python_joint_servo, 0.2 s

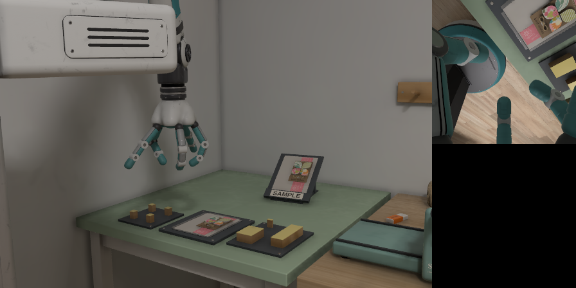R joints -41 48 108 1 24 114, 427 321 179, 0 0 -100, 28 -96 0, 60, tips 0 -38 140, 113 -36 129, 23 31 140, -22 31 140, -112 -37 129. Torso joints 863. Base. Camera -152 -584 404, 60 78 -17, 79 -61 -2
arm.servo_j([-0.716, 0.839, 1.892, 0.009, 0.411, 1.995])
arm.gripper.move(0.060)
arm.move_thumb(0.000, -0.038, 0.140)
arm.move_index(0.113, -0.036, 0.129)
arm.move_middle(0.023, 0.031, 0.140)
arm.move_ring(-0.022, 0.031, 0.140)
arm.move_little(-0.112, -0.037, 0.129)
torso.move(0.863)
base.move(0.000, 0.000, 0.000)

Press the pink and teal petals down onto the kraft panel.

finish()
